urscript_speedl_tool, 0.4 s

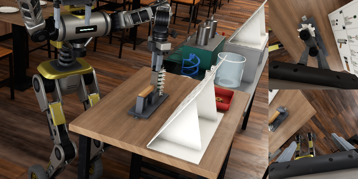R -188 376 1326, 0 100 0, -80 0 -60, 110. L 149 571 1472, 0 100 0, 46 0 -89, 26. Base. Camera 741, 4 42 91, 100 -10 0

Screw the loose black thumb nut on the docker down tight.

speedl(in_tool([0.000, 0.000, 0.000, 0.00, 0.00, 0.00]), a=5) # right
rq_move(0) # right
speedl(in_tool([0.001, -0.002, 0.000, 0.01, -0.02, 2.02]), a=5) # left
rq_move(223) # left
set_base([0.000, 0.000, 0.000])
